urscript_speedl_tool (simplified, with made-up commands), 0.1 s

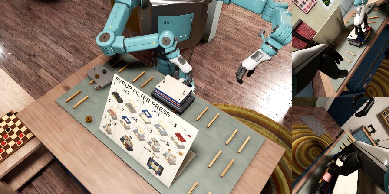R 148 909 807, -5 100 -5, 76 0 -65, 35, tips 16 22 125, 21 71 126, 4 73 125. L 400 802 719, 0 100 0, 87 0 50, 34, tips 15 -22 124, 21 -71 125, 4 -71 125. Base. Camera 1012, -3 79 61, 100 3 0

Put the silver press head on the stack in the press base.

right: speedl(in_tool([0.000, 0.000, 0.000, 0.00, 0.00, 0.00]), a=5)
right: rq_move(164)
right: set_thumb([0.000, 0.000, 0.000])
right: set_index([0.000, 0.000, 0.000])
right: set_middle([0.000, 0.000, 0.000])
left: speedl(in_tool([0.000, 0.000, 0.000, 0.00, 0.00, 0.00]), a=5)
left: rq_move(165)
left: set_thumb([0.000, 0.000, 0.000])
left: set_index([0.000, 0.000, 0.000])
left: set_middle([0.000, 0.000, 0.000])
set_base([0.000, 0.000, 0.00])
